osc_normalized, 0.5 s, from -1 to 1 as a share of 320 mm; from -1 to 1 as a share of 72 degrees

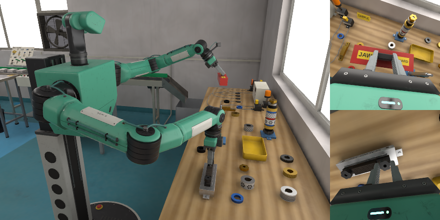R 654 -15 894, 0 0 -100, 14 99 0, 27. L 676 546 1166, 68 8 -73, 11 -99 0, 35. Base. Camera 680 -935 1467, -23 91 -35, 97 24 -1

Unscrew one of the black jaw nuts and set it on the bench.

[0.000, -0.002, 0.006, 0.001, 0.000, 0.657, 0.99, 0.000, -0.001, 0.000, 0.000, 0.000, 0.000, 0.54, 0.000, 0.000, 0.000]
